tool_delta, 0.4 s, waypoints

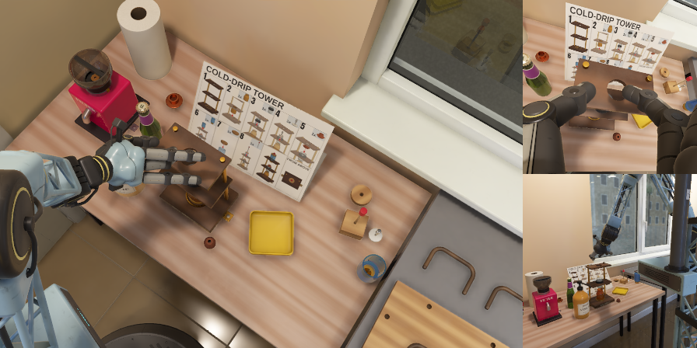R -205 1110 508, 55 62 56, 82 -25 -52, 34, tips 0 -31 176, 30 122 159, 0 27 177, -30 121 161. Base. Camera 1505, 3 93 37, 100 -3 0

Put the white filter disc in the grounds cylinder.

R517646578530483459502t500500499i500504496m500502501r500502498 B500500500
